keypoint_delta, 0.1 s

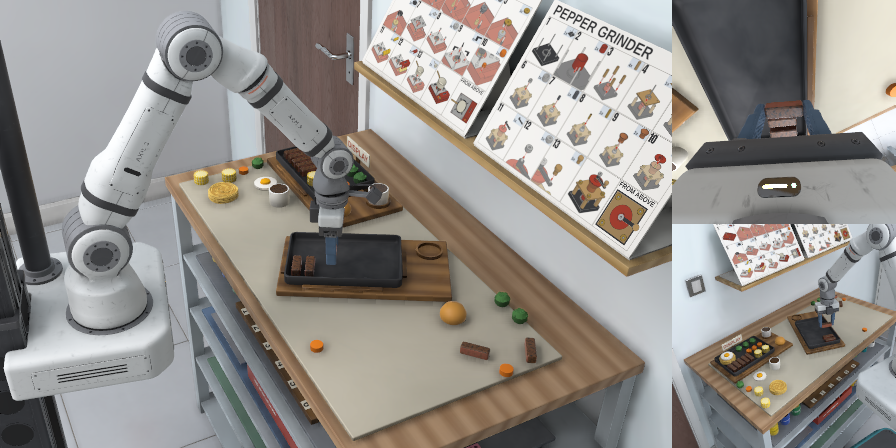R -5 1024 1437, 0 100 0, -7 0 -100, 54. Base. Camera 1968, 0 55 83, 100 0 0

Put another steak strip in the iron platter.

R496516509496500496500501505 B500500500
